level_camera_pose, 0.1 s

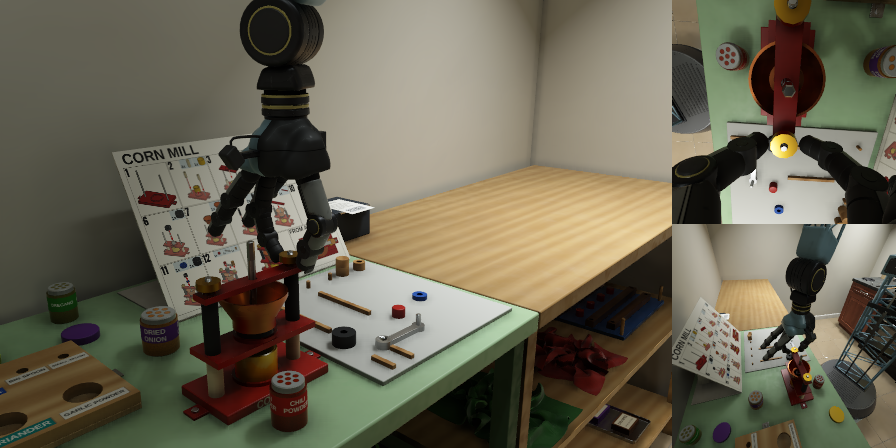R -64 259 768, 0 100 0, -72 0 69, 33, tips 0 -29 176, 30 125 157, 0 27 178, -30 124 157. Camera 431, 0 28 96, 100 1 0
R484565442500600500428500569033t500500500i500500500m500500500r500500500

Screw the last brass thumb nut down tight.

R483565441500600500428500569034r500499501
